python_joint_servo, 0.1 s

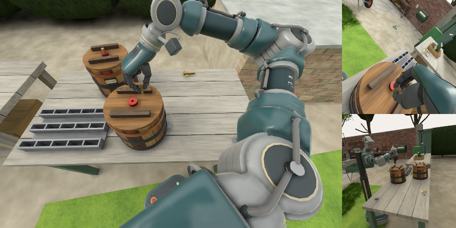R joints 95 63 -78 119 113 -69 -23, 426 -111 320, 0 0 -100, 21 98 0, 5, tips 16 37 124, 23 58 125, 5 57 125, -10 43 56, -22 42 51. Torso joints 693. Base. Head -31 58. Camera 112 -40 630, 45 -28 -85, -52 -85 0
arm.servo_j([1.650, 1.107, -1.361, 2.071, 1.976, -1.200, -0.393])
arm.gripper.move(0.005)
arm.move_thumb(0.016, 0.037, 0.124)
arm.move_index(0.023, 0.058, 0.125)
arm.move_middle(0.005, 0.057, 0.125)
arm.move_ring(-0.010, 0.043, 0.056)
arm.move_little(-0.022, 0.042, 0.051)
torso.move(0.693)
base.move(0.000, 0.000, 0.000)
head.move(-0.548, 1.008)

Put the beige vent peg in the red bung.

arm.servo_j([1.639, 1.000, -1.403, 2.046, 1.818, -1.122, -0.197])
arm.gripper.move(0.000)
arm.move_thumb(0.018, 0.056, 0.117)
arm.move_index(0.021, 0.047, 0.121)
arm.move_middle(0.006, 0.048, 0.120)
arm.move_ring(-0.010, 0.044, 0.055)
arm.move_little(-0.022, 0.042, 0.050)
